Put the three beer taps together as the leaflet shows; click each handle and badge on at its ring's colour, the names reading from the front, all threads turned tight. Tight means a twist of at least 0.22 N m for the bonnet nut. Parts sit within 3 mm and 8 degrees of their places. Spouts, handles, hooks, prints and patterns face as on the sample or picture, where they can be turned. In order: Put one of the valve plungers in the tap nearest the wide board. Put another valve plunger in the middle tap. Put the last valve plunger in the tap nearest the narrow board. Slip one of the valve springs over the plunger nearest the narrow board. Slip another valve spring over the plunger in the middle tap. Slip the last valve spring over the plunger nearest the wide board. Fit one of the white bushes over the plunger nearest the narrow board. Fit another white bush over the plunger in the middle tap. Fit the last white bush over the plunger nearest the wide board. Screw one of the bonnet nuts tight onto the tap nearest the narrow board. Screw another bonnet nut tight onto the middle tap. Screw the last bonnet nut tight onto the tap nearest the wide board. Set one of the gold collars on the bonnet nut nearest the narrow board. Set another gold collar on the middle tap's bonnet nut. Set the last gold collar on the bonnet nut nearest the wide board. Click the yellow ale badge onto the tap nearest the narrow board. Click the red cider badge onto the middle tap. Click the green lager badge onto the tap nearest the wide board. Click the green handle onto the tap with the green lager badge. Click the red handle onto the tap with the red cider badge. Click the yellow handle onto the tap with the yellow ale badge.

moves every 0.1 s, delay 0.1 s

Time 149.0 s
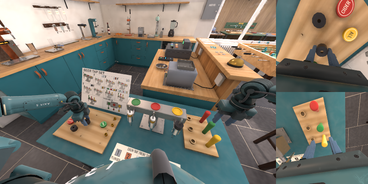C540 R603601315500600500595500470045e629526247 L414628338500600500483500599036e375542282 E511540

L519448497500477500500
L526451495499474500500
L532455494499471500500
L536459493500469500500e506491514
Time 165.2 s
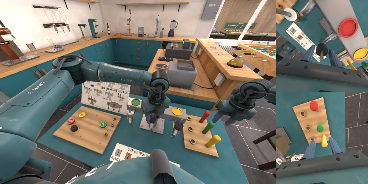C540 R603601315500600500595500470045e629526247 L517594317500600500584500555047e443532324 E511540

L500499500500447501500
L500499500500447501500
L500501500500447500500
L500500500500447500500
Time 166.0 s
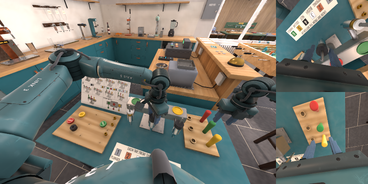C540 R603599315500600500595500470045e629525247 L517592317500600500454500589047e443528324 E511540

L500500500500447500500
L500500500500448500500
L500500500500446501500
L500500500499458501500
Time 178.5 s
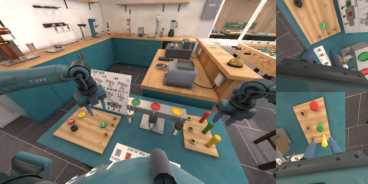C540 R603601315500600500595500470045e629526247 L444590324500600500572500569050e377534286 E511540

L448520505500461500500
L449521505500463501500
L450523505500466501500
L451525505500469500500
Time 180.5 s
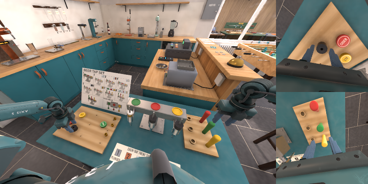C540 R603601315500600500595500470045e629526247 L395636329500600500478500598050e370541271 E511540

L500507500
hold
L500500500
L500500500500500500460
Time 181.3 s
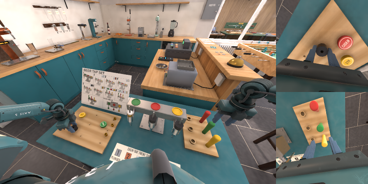C540 R603601315500600500595500470045e629526247 L395638329500600500478500598036e370541272 E511540

hold
L500488500500498500500
L502475500500495500500
L508463500500487500500
L516456500499480500500
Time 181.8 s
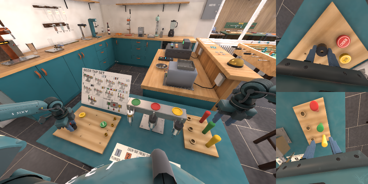C540 R603601315500600500595500470045e629526247 L395631329500600500472500596036e369540268 E511540

L525456500499474500500
L534459500500470500500
L541465499500467500500
L545470499499464500500
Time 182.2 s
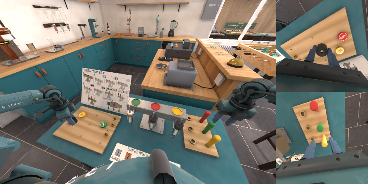C540 R603601315500600500595500470045e629526247 L405615329500600500442500582036e369538267 E511540

L546474499499461500500
L547475499499459500500
L548475498500457500500
L547475498500457500500e515495534
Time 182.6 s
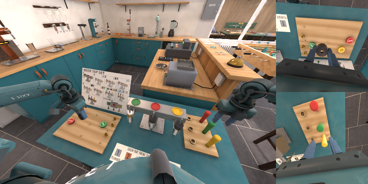C540 R603601315500600500595500470045e629526247 L427601328500600500405500531036e373539279 E511540

L547475499499457500500e519493536
L548475499499457500500e523493537
L548475499500458500500e525492536
L548475498500459500500
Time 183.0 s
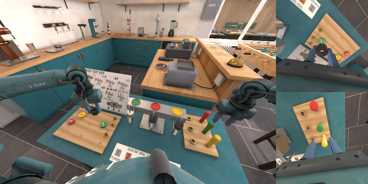C540 R603601315500600500595500470045e629526247 L448591328500600500405500469036e383535295 E511540

L547475499499460500500
L547476499499463500500
L548476499500466500500
L547477499500469500500
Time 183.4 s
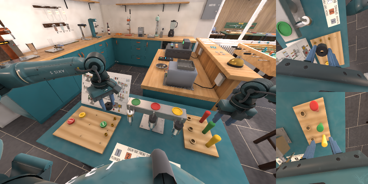C540 R603601315500600500595500470045e629525247 L468580327500600500436500423036e399530309 E511540

L545481499500474500500
L540487499500479500500e537486518
L527498499500487500500
L514507499500493500500
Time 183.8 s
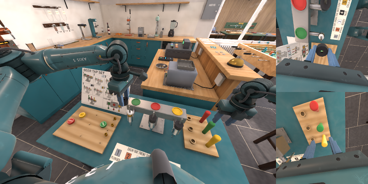C540 R603601315500600500595500470045e629526247 L486573326499600500467500406036e413525317 E511540

L505507500500497499500
hold
hold
hold
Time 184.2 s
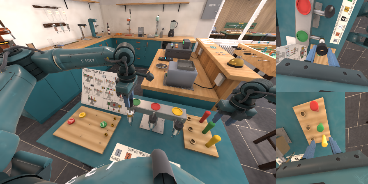C540 R603601315500600500595500470045e629526247 L489575326500600500471500404036e414526318 E511540

L499502500
L498505500
L498505500
L499505500
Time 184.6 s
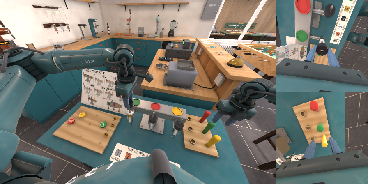C540 R603601315500600500595500470045e629526247 L488576326500600500470500404036e414527317 E511540

L500510500
L500514500
L500512500
L500508500
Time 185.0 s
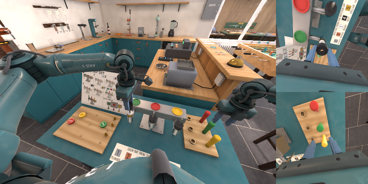C540 R603601315500600500595500470045e629526247 L488581326500600500470500404036e414529318 E511540

L500506499
L500505500
hold
hold
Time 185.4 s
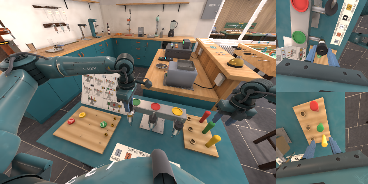C540 R603601315500600500595500470045e629526247 L488583327500600500470500404036e414530318 E511540

hold
L500511499
L500521499
L500522500
L500515500
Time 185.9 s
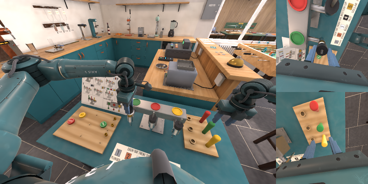C540 R603601315500600500595500470045e629526247 L488589326500600500470500404036e414533318 E511540

L500508500
hold
hold
L500501500500522500500
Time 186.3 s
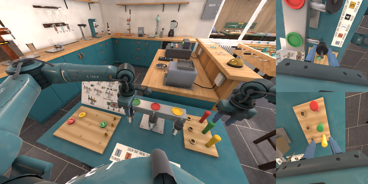C540 R603601315500600500595500470045e629526248 L488592326500600500470500404036e414534318 E511540

L500501500500545500500
L500501500500555500500e499499500
L500501500500556499500
L500501500500556499500
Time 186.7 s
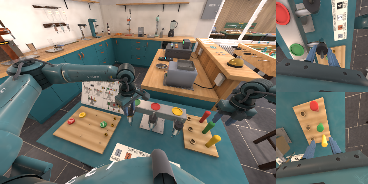C540 R603601315500600500595500470045e629526247 L488592327500600500420500439036e414534318 E511540

L500501500500555499500
L500501499500556500500
L500501499500556500500e499499500
L499501499500555500500
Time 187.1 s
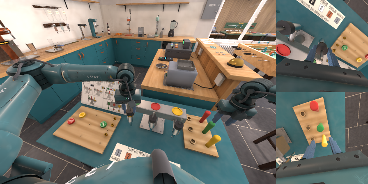C540 R603601315500600500595500470045e629525247 L488592327500600500401500517036e414535318 E511540

L499501499500555500500
L499501499500556500500
L499501500499556500500
L499501500499555500500e501498500
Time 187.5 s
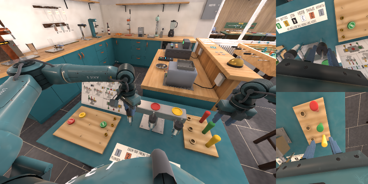C540 R603601315500600500595500470045e629526247 L488592326500600501445500583036e414536318 E511540

L499501500500555500500
L499501500500555500500
L499501500500555500500
L499501500500555500500
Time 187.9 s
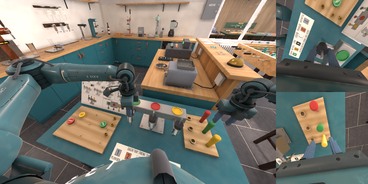C540 R603601315500600500595500470045e629525247 L488591326501600500523500597036e414535318 E511540

L499501500500555500500
L499501500500556500500e500497500
L499501500501556500500
L499501501501555500500
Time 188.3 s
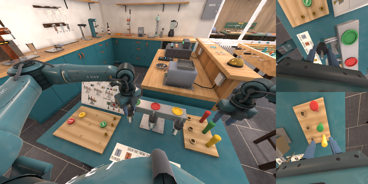C540 R603601315500600500595500470045e629525247 L488591326500600500587500550036e413535318 E511540

L499501501500555500500
L499501501500555500500
L500501501501555500500
L500501501501555500500
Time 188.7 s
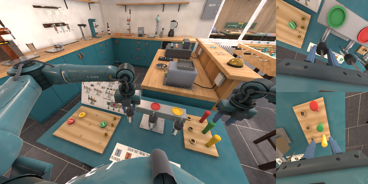C540 R603601315500600500595500470045e629526247 L488592326500600499596500472036e414536318 E511540

L500502501501556500500e499499500
L500502500500556499500
L500502500500552499500
L500502501500532500500
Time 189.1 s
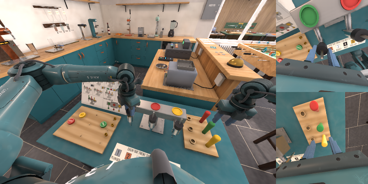C540 R603601315500600500595500470045e629526248 L488592326500600500545500411036e414536318 E511540

L500502501500512500500
hold
hold
L500502500501500500511
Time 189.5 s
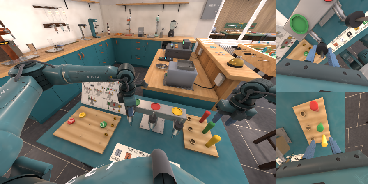C540 R603601315500600500595500470045e629526248 L488592326500600499527499404036e414536318 E511540

hold
hold
hold
L500499500500496500500
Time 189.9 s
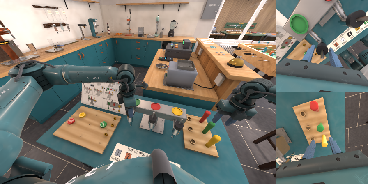C540 R603601315500600500595500470045e629526247 L488592326500600500527500404047e414536318 E511540

L500499500500478500500
L500500501500458500500
L500500500500449500500e501498500
L500500500500447500500
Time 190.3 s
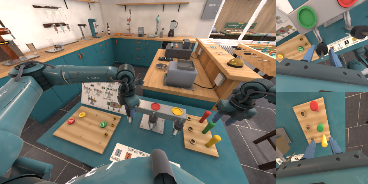C540 R603601315500600500595500470045e629526247 L488592326500600500571500429047e414536318 E511540

L500500500500447500500
L500501500499447500500
Re500500499 L500500500499447501500e501497500
L500500500500447501500
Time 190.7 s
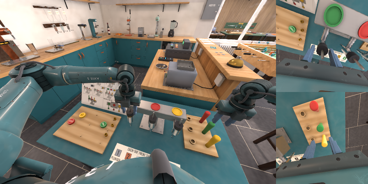C540 R603601315500600500595500470045e629525247 L488592326500600499600500500047e414536318 E511540

L500499500500447501500
L500499500500447500500
L500500500500447500500
L500501500500447500500
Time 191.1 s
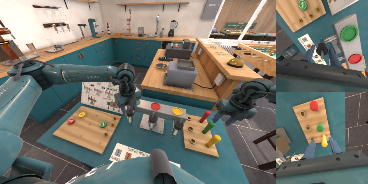C540 R603601315500600500595500470045e629525247 L488592326500600500578500563047e414536318 E511540

L500500500500447501500e500496500
L500500500500446501500
L500500500500447501500
L500500500500447500500
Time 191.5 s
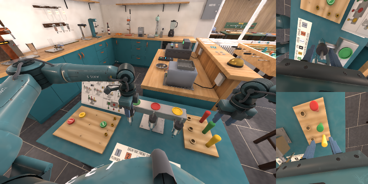C540 R603601315500600500595500470045e629525248 L488592326500600500500500600047e414535318 E511540

L500500500500447500500
L500500500500447500500
L500500500500446501500
L500500500500447501500
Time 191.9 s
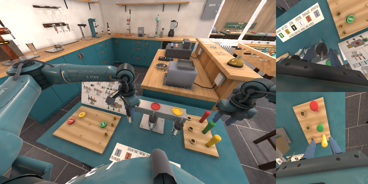C540 R603601315500600500595500470045e629525248 L488592326500600500430500571047e414535318 E511540

L500500500500447501500e500496500
L500500500500447500500
L500500500500446500500
L500500500500451500500
